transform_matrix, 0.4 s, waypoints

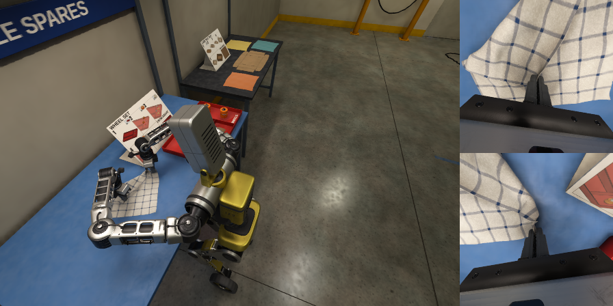R 468 -63 36, 0 0 -100, 61 -79 0, 3. L 504 145 28, 1 0 -100, -100 -10 -1, 2. Base. Camera -219 475 1005, 25 -63 -74, -93 -37 0
right matrix: 0.795 0.607 0.003 0.468 0.607 -0.795 0.001 -0.063 0.003 0.001 -1.000 0.036; gripper: 0.003
left matrix: 0.096 -0.995 0.007 0.504 -0.995 -0.096 -0.004 0.145 0.004 -0.006 -1.000 0.028; gripper: 0.002
base: 0.000 0.000 0.000

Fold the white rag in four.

right matrix: 0.804 0.594 0.002 0.454 0.594 -0.804 -0.005 -0.041 -0.002 0.005 -1.000 0.063; gripper: 0.006
left matrix: -0.035 -0.999 0.003 0.507 -0.999 0.035 -0.003 0.155 0.003 -0.003 -1.000 0.047; gripper: 0.005
